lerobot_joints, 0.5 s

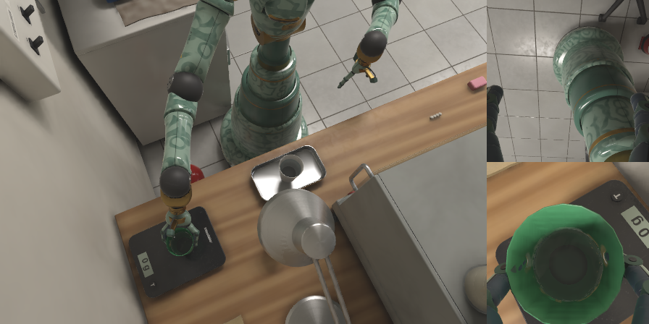R joints 45 43 -4 56 30 -63 98, 514 -503 108, 57 -29 -77, -46 -89 -1, 54, tips 0 -35 97, 0 31 97. L joints 9 39 -31 132 39 -111 140, 249 151 17, 0 0 -100, 0 -100 0, 83, tips 0 50 96, 0 -49 97. Torso joints 453. Camera 663 -399 941, -31 13 -94, 40 92 -1
{"right_j1.pos": 44.6, "right_j2.pos": 43.1, "right_j3.pos": -4.1, "right_j4.pos": 56.1, "right_j5.pos": 29.9, "right_j6.pos": -62.8, "right_j7.pos": 97.8, "right_grip.pos": 65, "right_thumb_x.pos": 0.0, "right_thumb_y.pos": -34.6, "right_thumb_z.pos": 96.6, "right_index_x.pos": 0.0, "right_index_y.pos": 30.6, "right_index_z.pos": 96.8, "left_j1.pos": 8.9, "left_j2.pos": 38.6, "left_j3.pos": -31.2, "left_j4.pos": 132.2, "left_j5.pos": 38.8, "left_j6.pos": -110.7, "left_j7.pos": 140.2, "left_grip.pos": 100, "left_thumb_x.pos": 0.0, "left_thumb_y.pos": 49.6, "left_thumb_z.pos": 96.4, "left_index_x.pos": 0.0, "left_index_y.pos": -49.3, "left_index_z.pos": 96.7, "t1.pos": 452.8}

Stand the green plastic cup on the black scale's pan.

{"right_j1.pos": 45.8, "right_j2.pos": 42.8, "right_j3.pos": -4.5, "right_j4.pos": 53.0, "right_j5.pos": 28.2, "right_j6.pos": -61.3, "right_j7.pos": 98.5, "right_grip.pos": 48, "right_thumb_x.pos": 0.0, "right_thumb_y.pos": -29.9, "right_thumb_z.pos": 96.8, "right_index_x.pos": 0.0, "right_index_y.pos": 23.5, "right_index_z.pos": 96.5, "left_j1.pos": 8.9, "left_j2.pos": 38.6, "left_j3.pos": -31.2, "left_j4.pos": 132.2, "left_j5.pos": 38.8, "left_j6.pos": -110.7, "left_j7.pos": 140.2, "left_grip.pos": 100, "left_thumb_x.pos": 0.0, "left_thumb_y.pos": 49.6, "left_thumb_z.pos": 96.4, "left_index_x.pos": 0.0, "left_index_y.pos": -49.3, "left_index_z.pos": 96.7, "t1.pos": 452.8}
